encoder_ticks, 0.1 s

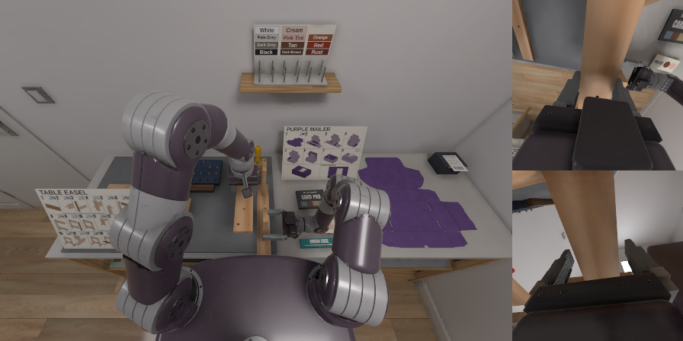R joints 17 70 52 64 -106 -88 -6, 325 -48 140, 2 100 -1, -100 2 0, 94. L joints -26 29 -2 120 0 33 24, 385 30 310, 1 -1 -100, -2 -100 1, 60. Torso joints 853. Base. Head -1 53. Camera 17 -3 921, 60 -1 -80, -2 -100 0
2246,2849,2639,2773,839,1048,1980,94,1753,2377,2027,3409,2052,2422,2325,60,853,0,0,2048,2033,2651

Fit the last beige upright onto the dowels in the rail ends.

2246,2848,2642,2775,844,1048,1976,54,1753,2375,2026,3410,2051,2421,2327,50,853,0,0,2048,2034,2651
